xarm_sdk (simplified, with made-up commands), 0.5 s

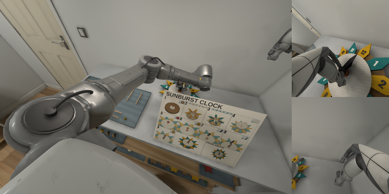R 760 -132 1263, 1 14 -99, 99 -10 0, 17, tips 16 28 122, 18 74 124, 7 47 80, -11 44 72. L 754 169 918, 0 0 -100, -13 -99 0, 8, tips 17 -34 122, 18 -68 123, 7 -48 68, -11 -45 61. Base. Head 35 48. Camera 122 44 1485, 54 38 -75, 57 -82 0
right.set_servo_cartesian([759.8, -132.4, 1263.4, -179.9, -8.2, 84.0])
right.set_gripper_position(136)
right.move_thumb(15.9, 27.6, 122.4)
right.move_index(17.6, 73.9, 123.6)
right.move_middle(6.5, 46.9, 80.2)
right.move_ring(-10.8, 43.6, 71.6)
left.set_servo_cartesian([754.3, 169.4, 917.7, 180.0, -0.2, -7.3])
left.set_gripper_position(63)
left.move_thumb(17.0, -34.0, 121.6)
left.move_index(18.3, -67.5, 123.4)
left.move_middle(6.9, -48.2, 68.2)
left.move_ring(-11.3, -45.3, 60.6)
base.move(0.0, 0.0, 0.0)
head.move(35.0, 48.2)

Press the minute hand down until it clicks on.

right.set_servo_cartesian([759.7, -132.4, 1263.5, -179.9, -8.2, 84.0])
right.set_gripper_position(137)
right.move_thumb(16.1, 28.2, 122.5)
right.move_index(17.3, 73.2, 123.5)
right.move_middle(6.4, 47.4, 80.0)
right.move_ring(-10.8, 43.5, 71.9)
left.set_servo_cartesian([754.1, 169.4, 917.8, 179.9, -0.3, -7.3])
left.set_gripper_position(95)
left.move_thumb(17.0, -31.3, 121.8)
left.move_index(18.3, -70.5, 123.4)
left.move_middle(6.9, -46.7, 75.4)
left.move_ring(-10.8, -43.7, 67.3)
head.move(35.1, 48.2)
